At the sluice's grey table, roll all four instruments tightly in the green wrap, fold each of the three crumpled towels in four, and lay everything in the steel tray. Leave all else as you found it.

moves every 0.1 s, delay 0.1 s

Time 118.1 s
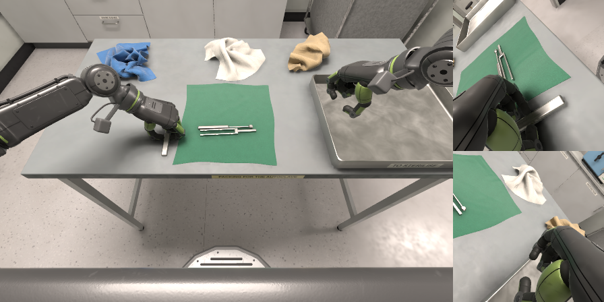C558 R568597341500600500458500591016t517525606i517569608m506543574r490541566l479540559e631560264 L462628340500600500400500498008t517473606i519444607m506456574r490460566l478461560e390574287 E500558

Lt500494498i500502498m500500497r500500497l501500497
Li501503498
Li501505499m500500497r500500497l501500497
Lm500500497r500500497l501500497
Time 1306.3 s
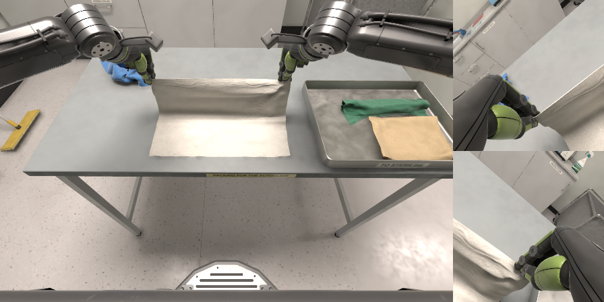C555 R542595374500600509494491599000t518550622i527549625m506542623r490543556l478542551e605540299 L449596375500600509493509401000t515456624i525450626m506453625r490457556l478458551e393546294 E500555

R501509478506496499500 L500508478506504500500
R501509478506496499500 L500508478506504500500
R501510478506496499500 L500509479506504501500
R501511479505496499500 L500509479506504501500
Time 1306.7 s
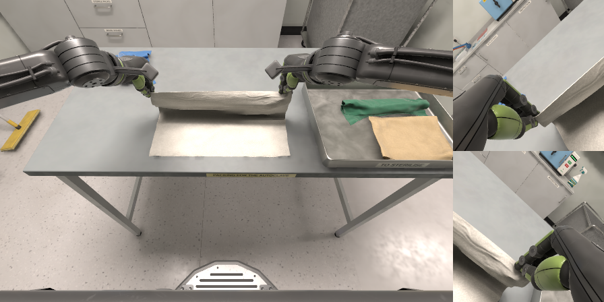C555 R542599365500598519488481598000t518550622i527549625m506542623r490543556l478542551e612543294 L449600366500598519487518403000t515456624i524450626m506453625r490457556l478458551e386550287 E500555

R500511480505496499500 L500511479505504501500
R500512480505496499500e508509492 L500512480505504501500
R501513480505496499500e509508491 L500512481505504501500
R501514481506496499500 L500513481505504501500
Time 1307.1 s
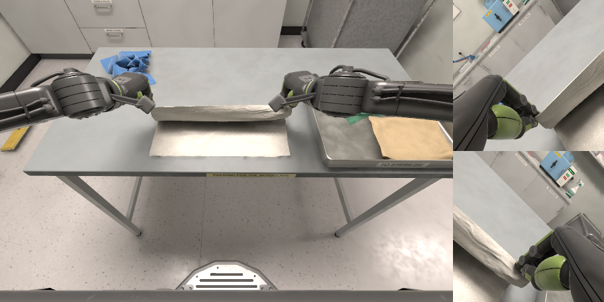C555 R542603358500597526483475595000t518550622i527549625m506542623r490543556l478542551e616547290 L449604359500597526481525405000t515456624i524450626m506453625r490457556l478458551e382554280 E500555

R501514482506496498500 L500514482506504501500
R501515483505497498500 L499514482506504501500
R501516483505497498500 L499514483505504501500
R500517483505496498500 L500515483505503501500
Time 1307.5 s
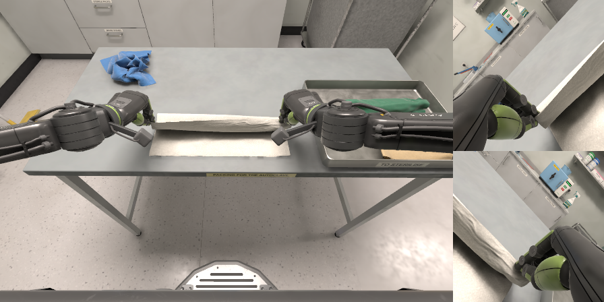C555 R542610350501594535476466591000t518550622i527549625m506542623r490543556l478542551e619552287 L449611351500594535474534409000t515455624i524450626m506453625r490457556l478458551e378558274 E500555

R501517484506496498500 L500516484506503501500e496506490
R501516484506496498500 L500516484506504502500
R501516484505496499500 L500515484505504502500
R501515486504497499500 L500514486504503501500
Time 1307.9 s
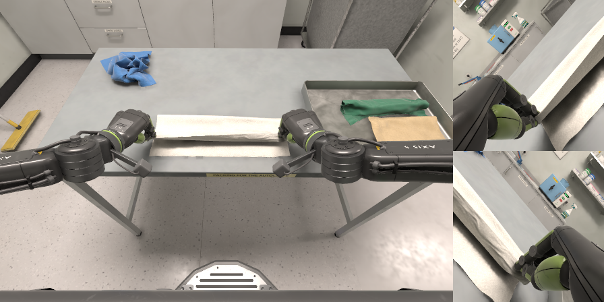C555 R542618343500590543470459586000t518551622i527549625m506542623r490543556l478542551e621559284 L449618344500590543469540414000t515455624i524450626m506453625r490457556l478458551e376561270 E500555

R501512488503498499500 L500512488504502501500
R501508492502499499500 L499508492503501501500
R501505494502499499500 L499505495
hold
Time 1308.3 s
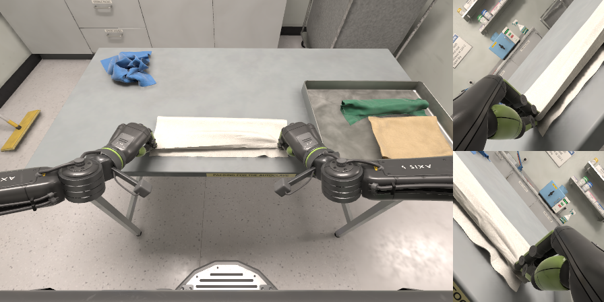C555 R542623339500588547467456584000t518551622i527549625m506542623r490543556l478542551e622564282 L450623340500588547466544417000t515455624i525450626m506453625r490457556l478458551e376565267 E500555

L500500499500501500500
hold
L499499499
R500499500
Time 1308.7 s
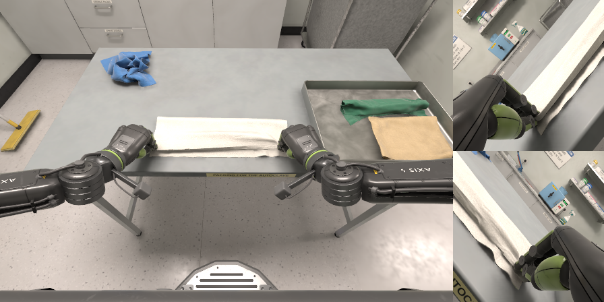C555 R542623338500588547466456583000t518551622i527549625m506542623r490543556l478542551e622564281 L450623340501588547465544417000t515455624i525450626m506453625r490457556l478458551e376565266 E500555

Rt500516492i493489495m499495496 Lt503476488i496512495m499510494
Rt498496500i496503500m501511502r500500503l500500502 Lt501496497i499495501m500494500r500500503l500500502
Rt497472504i498521502m501532504r500496505l501497505 Lt500522500i501478501m501474501r500502508l501502506
Rt497460504i498528500m501535504r500497509l501498507 Lt500532500i499472500m501468501r500502506
Rt497454504i499521499m500536504 Lt499534501i500474498m501476501r500501503l500501503
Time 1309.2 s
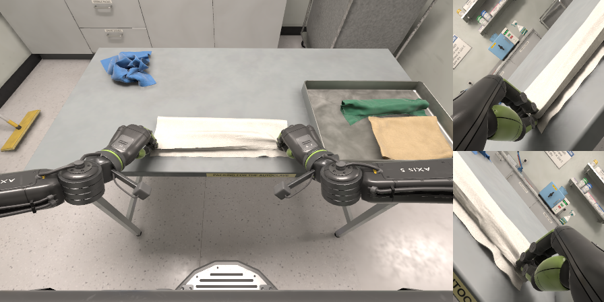C555 R542623339500588547467456583000t518553620i526557627m506545621r490542559l478541553e622564281 L449624340501588547465544417000t516457623i525443627m506445625r490458559l478459553e375565266 E500555

Rt497465499i498515498m499521499l500500504 Lt500529500i498485498m500486499r500500502l500500502
R501504498t499469498m500508499 Lt500526500i499494499
Rt500472498m500502500r500500501 Lt501526500r500500502
Rt501474499i500501500 Lt501526500m500499500r500500502l500500502
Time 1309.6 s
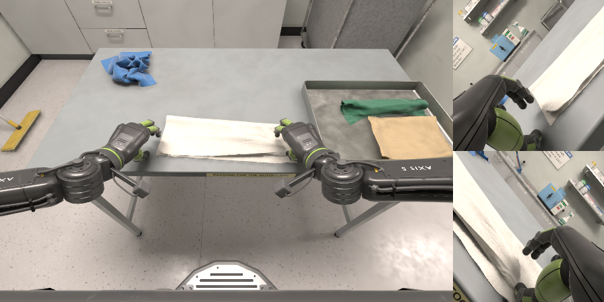C555 R542622339500588548466455583048t514519622i524581625m506583625r490540565l479539559e622564282 L449622340501588548465545418044t515478622i524418625m506419625r490459564l478460557e375565267 E500555

Rt502476499 Lt501525500
Rt504478499 Lt502525500l501500501
Lr500501501l501501501
Rt505481499 Lt503523500
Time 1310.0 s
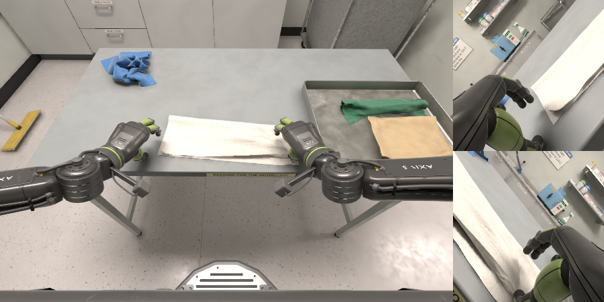C555 R542621340500588548466455583056t512511622i524582625m506582625r490540566l479539559e622564282 L450621341500588548465545418052t514485622i524418625m506418625r490459565l478460559e375564267 E500555

Rt506485500 Lt503523499
Rt507488500 Lt504522499
hold
Rt508487500 Lt505519499
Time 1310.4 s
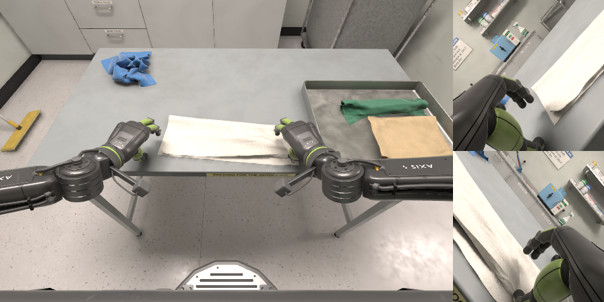C555 R542621340501588548466455583055t513512622i524582625m506582625r490540566l479539560e622563282 L449621341500588548465545418054t514487623i524418625m506418625r490460566l479461560e375564267 E500555

Lt506518499
Rt508487500 Lt506517499
Lt506515499
Rt508487500 Lt507514499
Rt509487500
hold
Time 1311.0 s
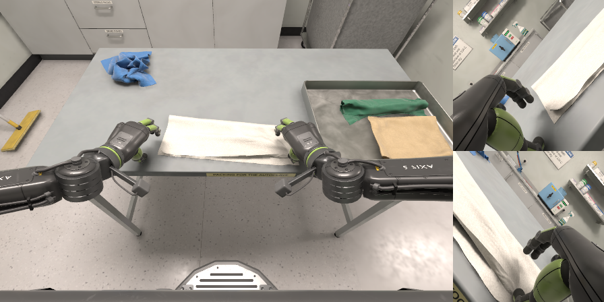C555 R543621339501588548466455583055t514513621i524582625m506582625r490540566l479539560e622563282 L449621341500588547465544418054t515487622i524418625m506418625r490460566l479461560e375564267 E500555

hold
hold
Rt508487501
Rt507487501 Lt507514500
hold
Rt507487500
hold
Lt506514500
hold
Lt505514501
Rt506488501
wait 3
Lt505514500
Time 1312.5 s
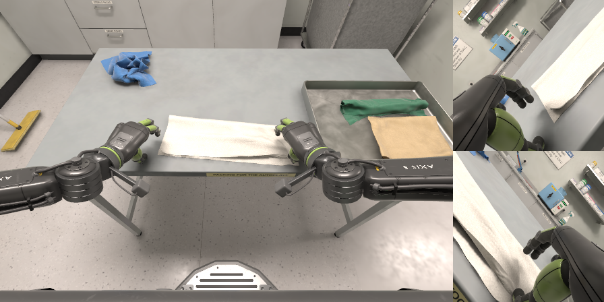C555 R543621339501588548466455583055t514512621i524582625m506582625r490540566l479539560e622563282 L449622341500588547465544418053t515487621i524418625m506418625r490460566l479461560e375564267 E500555

Rt506487500
hold
hold
Lt504514501
Rt505488501
hold
hold
L501507499
Lt504514500
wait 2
Lt503513501
hold
R500507497e500500501 L501506497
R500506496t505487500 L501505496
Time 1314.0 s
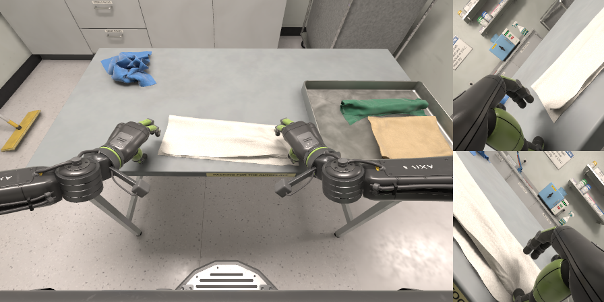C555 R543621339501588548466455583055t514513621i524582625m506582625r490540566l479539560e622563282 L449622341500588547465544418053t515486621i524418625m506418625r490460566l479461560e375564267 E500555

R499504495 L501504495
R499503493498500501500t504487500 L501502493499500500500
R500501492497500501500 L501500492497500500500t503513500
R500498492495500500500 L501497492495500499500
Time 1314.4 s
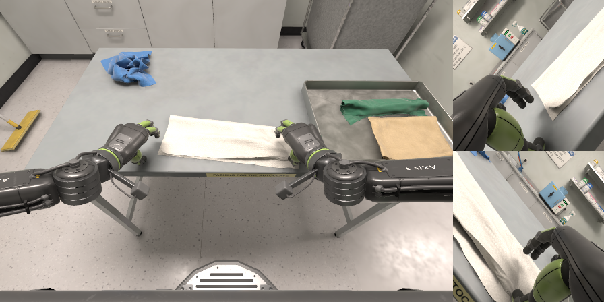C555 R542621337500589546466457584057t516510621i524582625m506582625r490540566l479539560e622562281 L449621338500589546465543417056t516489621i524418625m506418625r490460566l479461560e375564265 E500555

R500494493494500500500t502491500 L501494493494500499500
R500490494493500501500t501494500 L501489494493500500500
R500485495491500501500t499502501 L501484495491500500500t498495502
R500481497489500500500t497509503 L501482496488500500500t497490503
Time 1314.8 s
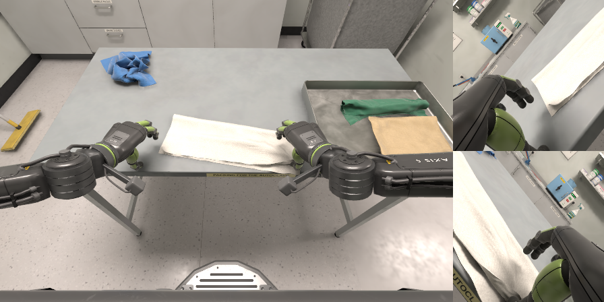C555 R543618334500593537467465588066t518501621i524582625m506582625r490540566l479539560e623559280 L449618335500593537465535413066t518499621i524418625m506418625r490460566l479461560e374561264 E500555

R499479499487500500500t497510503 L500480499487500500500
R499477501486500500500t498508502 L500478502486500500500t499494501
R499475504485500501500 L500475505485500500500
R499478504487500501500e496476504 L501478504487501500500
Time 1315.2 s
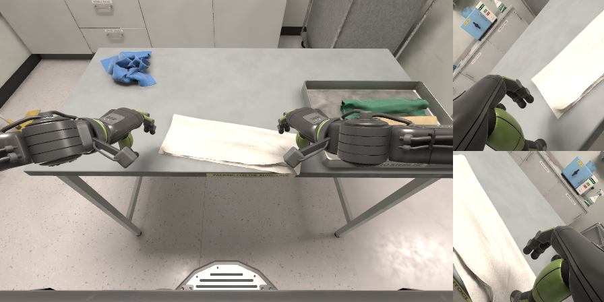C555 R543611334501598521467481592057t515510624i524582625m506582625r490540566l479539560e624550281 L449611335500598521466519408056t515490624i524418625m506418625r490460566l479461560e374555266 E500555

R500488501e496485503 L501488501
R500497499498500500500 L501497499498500500500
hold
hold
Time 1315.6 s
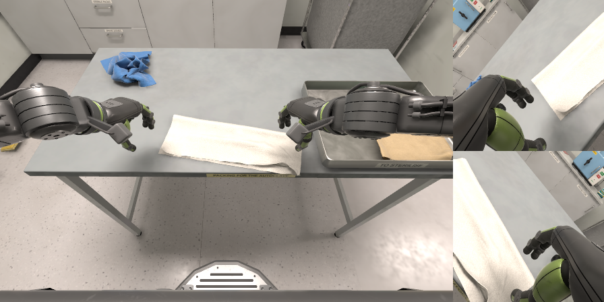C555 R542605334500600509467492594055t515512624i524582625m506582625r490540566l479539560e623544282 L449606336500600509465508407055t515489624i524418625m506418625r490460566l479461560e375552269 E500555

R499499500500499500500 L502499499500502500500
R498499502500497500500 L505500499500504500500
R495500505499494500500 L510500499499507500500
R493500508499492500500 L514500498499511501500
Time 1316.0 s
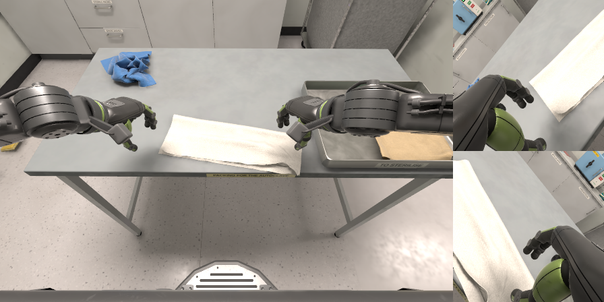C555 R542605335500600508464492593055t515512624i524582625m506582625r490540566l479539560e622544282 L451606336500600508461508408055t515489624i524418625m506418625r490460566l479461560e375552270 E500555

R491499510499490500500 L517499498499514501500
R490498511499489500500 L520499498498516500500e506495514
R489499512498488499500 L521499499498517500500
R489500512498488499500 L521499499499517501500
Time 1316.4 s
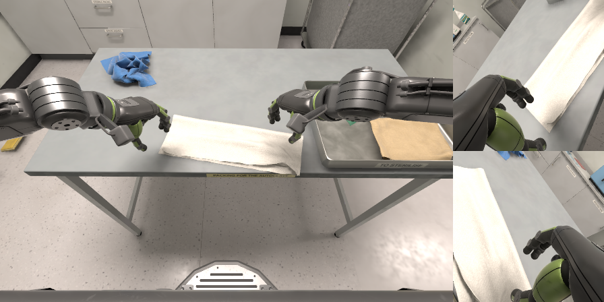C555 R537606340499600506450495586055t515512624i524582625m506582625r490540566l479539560e620543285 L459606335501600505442505419055t515489624i524418625m506418625r490460566l479461560e378551274 E500555

R489500512499488500500 L521499498499517501500
R489499512499488500500 L521499498498517500500
R489499512498488500500 L521499498498517500500
R488499512498488500500 L521499499499517501500
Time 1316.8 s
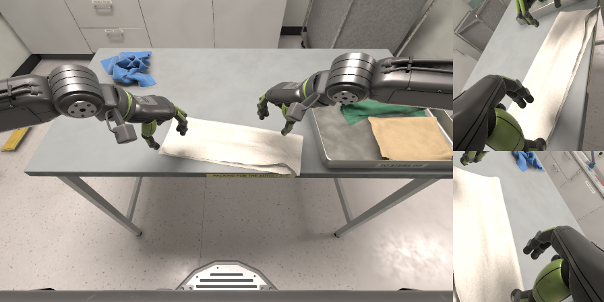C555 R532606345500600503435498576055t515512624i524582625m506582625r490540566l479539560e616541290 L468606335501600502423502436055t515489624i524418625m506418625r490460566l479461560e382550281 E500555

R488499512499488500500 L522500499499517501500
R487501511500488500500 L522502498499517500500
R486503509500488499500e494503507 L523504498499517500500e517500519
R485505508500488499500e485504513 L523505499499517500500
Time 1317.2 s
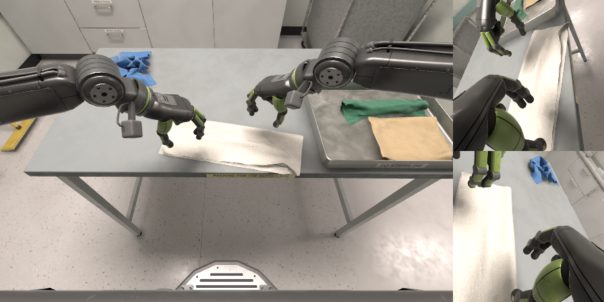C555 R527607351499600501422499562055t515512624i524582625m506582625r490540566l479539560e610541295 L477607334500600500409501458055t515489624i524418625m506418625r490460566l479461560e388550289 E500555

R484507507500487500500e483505514 L524506499500517500500
R484508507500487500500e484509513 L525507498500517500500
R484509506500488500500 L524509498500517500500
R483508506500488500500 L525509499501517499500
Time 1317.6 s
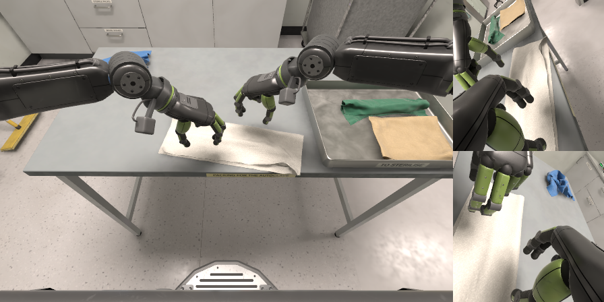C555 R520610354500600500411500546055t515512624i524582625m506582625r490540566l479539560e603543301 L488610334500600500401500483055t515489624i524418625m506418625r490460566l479461560e397551297 E500555

R483508506501488500500 L524508499501517499500
R484508506501488500500 L523508499500516500500
R486507505500489500500 L521507499500515500500
R488506504500491500500 L519505499500513500500
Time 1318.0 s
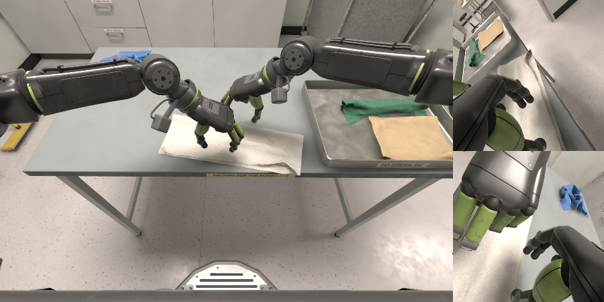C555 R513614357500600500404500529055t515512624i524582625m506582625r490540566l479539560e596549306 L498614334500600500400500508055t515489624i524418625m506418625r490460566l479461560e407556305 E500555

R491504503501494500500 L513504499500509500500
R494502501501496500500 L508502499501505500500
hold
hold
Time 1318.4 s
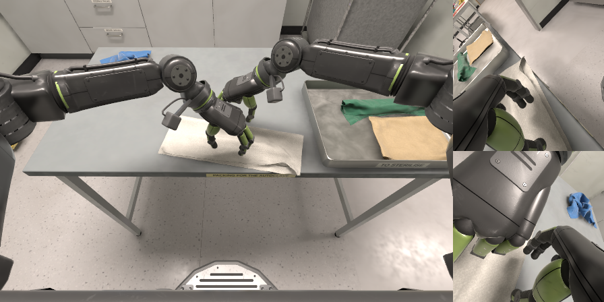C555 R509615358500600500402500521055t515512624i524582625m506582625r490540566l479539560e591553308 L503616334500600500402500520055t515489624i524418625m506418625r490460566l479461560e414559308 E500555

hold
hold
R500501499 L500501499
R500504499 L500504499
R500507499 L500507499
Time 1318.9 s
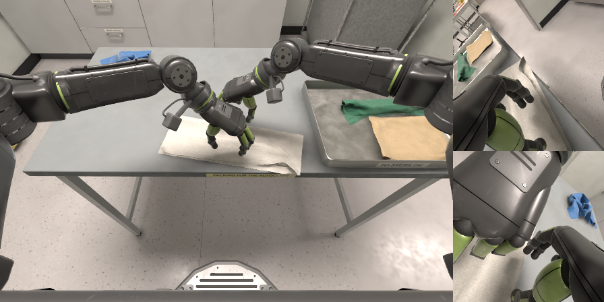C555 R509616358500600500402500521055t515512624i524582625m506582625r490540566l479539560e591553309 L503616334500600500402500520055t515489624i524418625m506418625r490460566l479461560e414559308 E500555

R500509499 L500509499e503503501
R500509499 L500509499e501502500
R500509500 L500508499
R500508499 L500507499
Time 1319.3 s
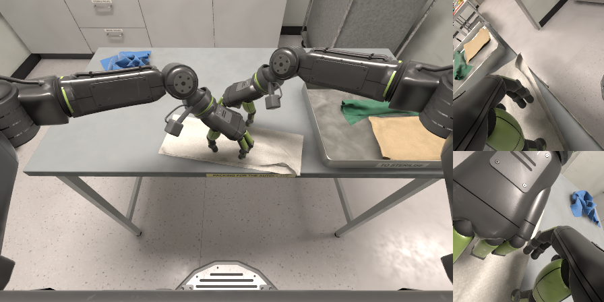C555 R509620358500600500402500521055t515512624i524582625m506582625r490540566l479539560e590555309 L503620334500600500402500520055t515489624i524418625m506418625r490460566l479461560e415560308 E500555

R500505499 L500505499
R500503499
R500502499 L500501499
R500502499 L500502499
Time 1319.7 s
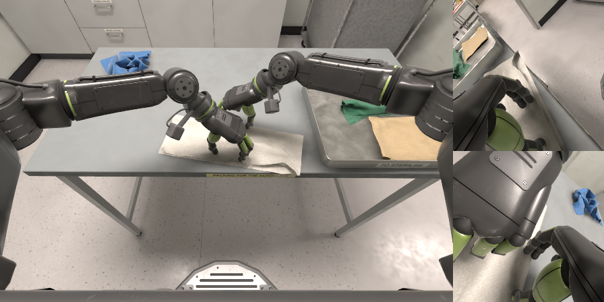C555 R509623358500600500402499521055t515512624i524582625m506582625r490540566l479539560e590557309 L503623334500600500402500520055t515489624i524418625m506418625r490460566l479461560e415562308 E500555

R500503499 L500503499
R500503499 L500503499
R500502499 L500502499
L499501499
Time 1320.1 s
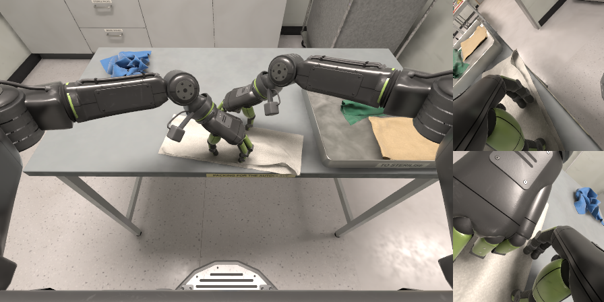C555 R509625358500600500402500521055t515512624i524582625m506582625r490540566l479539560e590558309 L504624334500600500402500520056t515489624i524418625m506418625r490460566l479461560e415563308 E500555

R500500499
hold
Lt500499501
Rt500504500i500495500m500495500 Lt500495500i500505500m500505500
hold
Rt500504500i500495500m500495500 Lt500495500i500505500m500505500
Rt500504500i500495500m500495500 Lt500495500i500505500m500505500
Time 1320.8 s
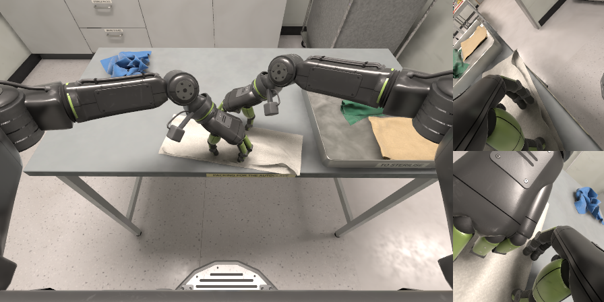C555 R509625359500600500402500521050t515513624i524578625m506579625r490540566l479539560e589558309 L503624334500600500402500520050t515486624i524421625m506421625r490460566l479461560e415563308 E500555

Rt500504500i500495500m500495500 L500501499i500505500m500505500
Rt500504500i500495500m500495500 Lt500496500m500505500
Rt500505500i500495500m500495500 Lt500496500i500504500m500505500
Rt500505500i500495500m500495500 Lt500496500i500504500m500505500
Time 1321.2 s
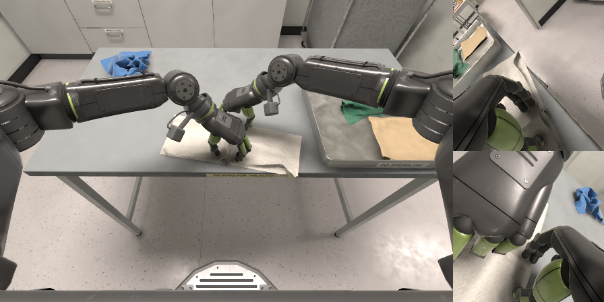C555 R509625359500600500402500521042t515516624i524573625m506573625r490540566l479539560e589558309 L503624334500600500402500520042t515483624i524426625m506427625r490460566l479461560e415563308 E500555

Rt500505500i500495500m500495500 Lt500496500i500504500m500505500
Rt500505500i500495500m500495500 Lt500501500i500504500m500505500
Rt500505500i500495500m500495500 Li500504500m500505500
Rt500505500i500495500m500495500 Li500504500m500505500
